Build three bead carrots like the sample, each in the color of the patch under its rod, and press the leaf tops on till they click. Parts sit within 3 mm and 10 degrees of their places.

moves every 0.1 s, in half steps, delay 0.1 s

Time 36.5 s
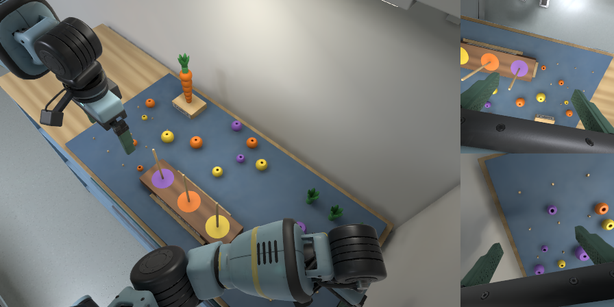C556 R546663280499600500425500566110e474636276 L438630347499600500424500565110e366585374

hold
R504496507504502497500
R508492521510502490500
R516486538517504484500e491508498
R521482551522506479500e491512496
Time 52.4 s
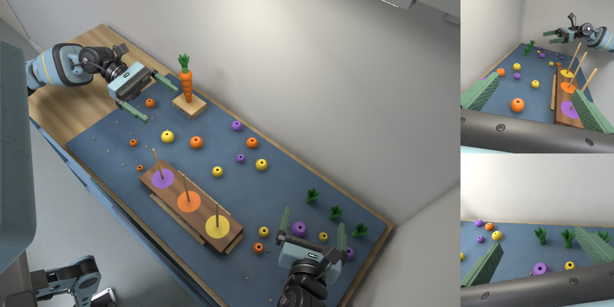C556 R549657314530529591595499469110e485657206 L456649385582522447445501416110e339663419

L493498483502500510460
L483498467506500519460
L472502453511500524460
L466510444516498527460
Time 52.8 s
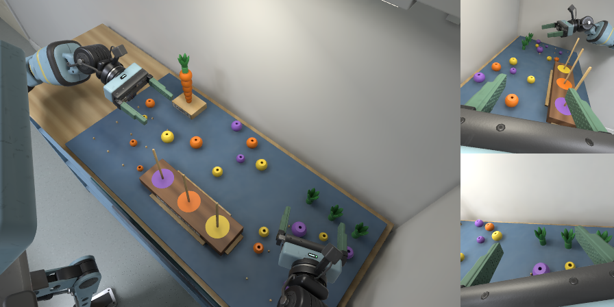C556 R549657314530529591595499469110e485657206 L453649379578534448445498416076e339658420

L466524442520498531460
L467538446520498531467
L468548451519498531500
L469556455519498531500
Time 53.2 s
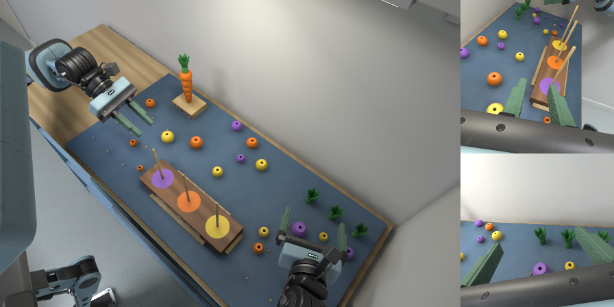C556 R549657314530529591595499469110e485657206 L445657367569558456447498415028e343654421

L474562460519498531500
L477564466519498531500
L481556477515500525500
L487544486512500520500
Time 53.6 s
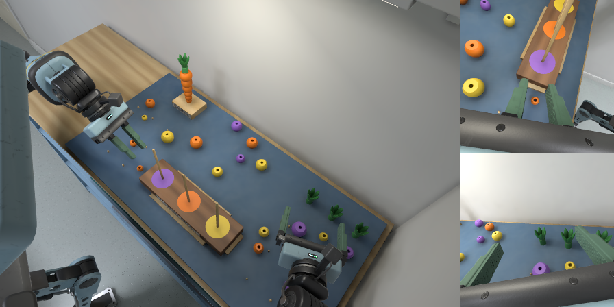C556 R549657314530529591595499469110e485657206 L440670360555577466449499414028e351655421

L493526495
L498510498503500504500
hold
hold
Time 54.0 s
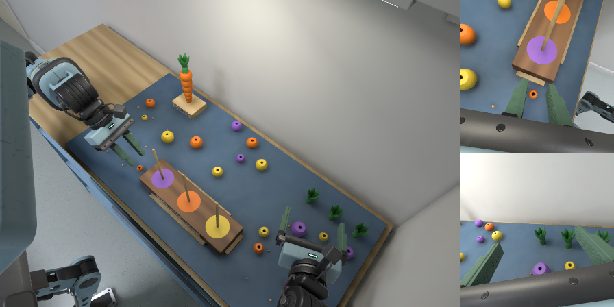C556 R549657314530529591595499469110e485657206 L439673359551580469449499414028e354655420

L500526500
L500552500
L500556498
L498546500
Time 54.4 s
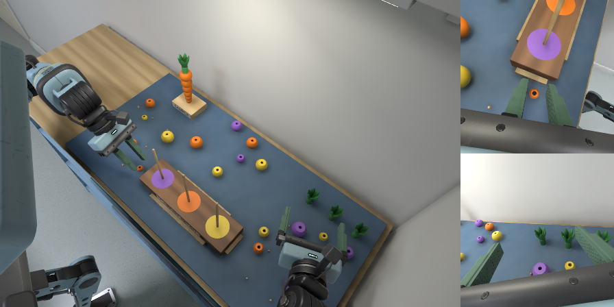C556 R549657314530529591595499469110e485657206 L439681359550580469449499414028e352658420

L498532500
L500522500
L500512500500500502500
hold
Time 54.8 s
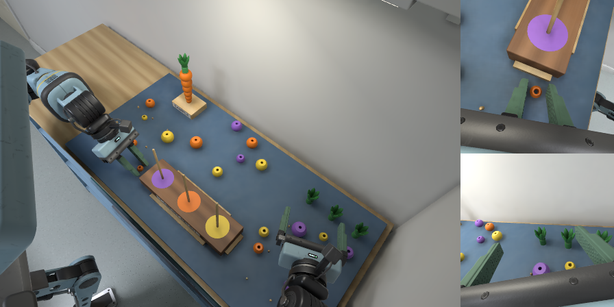C556 R549657314530529591595499469110e485657206 L439687359551580469449499414028e350661420

hold
hold
R500500500500500500460 L500504500498500500487
R500500500500500500460
R500500502500500500460
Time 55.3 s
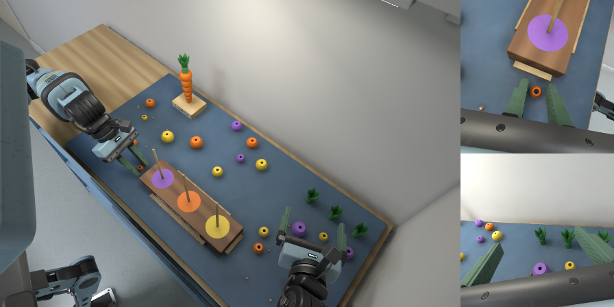C556 R549657314530529591595499469095e485657206 L439687359551580468449499414017e350661420

R500500500500500500460 L500504498500500502500
R500500500500500500460 L500504498
R500500500500500500462 Le500494502
hold
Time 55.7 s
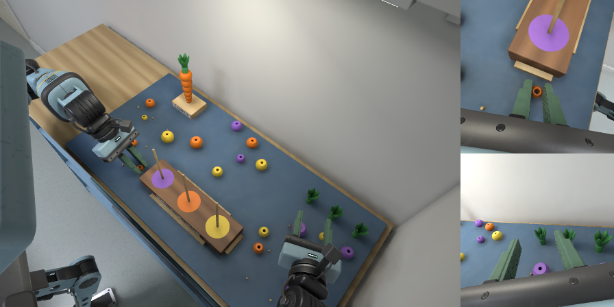C556 R549657314530529591595499469044e485657206 L439687359551580469449499414017e350661420

hold
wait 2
R506502501498502500500 L500494500498498502500
R515504501493508504500 L500476500498492502500
R523508503485514507500 L503456495500486500500
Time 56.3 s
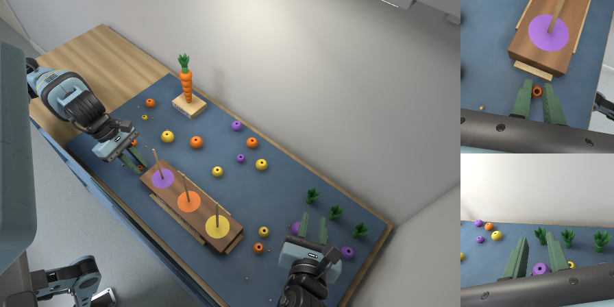C556 R550657314531531590594499467028e486655207 L439686359550581469450498413017e351659420

R531510504481520508500 L503442483500482500500
R537512503477524509500 L506440468500478500500
R539512500478524511500 L509446453502478500500
R538512496478524513500 L512452447502478500500
